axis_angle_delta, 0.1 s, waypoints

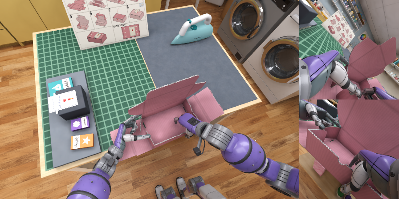R 347 -6 16, 2 1 -100, 96 27 2, 45, tips 15 4 124, 15 84 125, 6 44 73, -10 41 65. L 400 165 70, 6 -100 -4, -100 -6 -1, 61, tips 19 5 125, 16 -98 126, 6 -44 74, -10 -40 66. Base. Camera 222 236 719, 40 -19 -90, -32 -95 6

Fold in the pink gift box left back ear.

right position: 0.0 0.0 -0.6; rotation: -0.60 0.80 -0.05 1.7; gripper: 4.3; thumb: 0.1 0.2 0.0; index: 0.0 0.2 0.0; middle: 0.0 0.0 -0.1; ring: 0.0 0.0 -0.1
left position: -0.4 -0.5 -0.6; rotation: 0.29 0.63 -0.73 1.4; gripper: 4.6; thumb: -0.4 -0.5 0.1; index: -0.1 0.7 0.1; middle: 0.0 0.0 -0.2; ring: 0.0 0.0 -0.3
base: 0.0 0.0 0.0
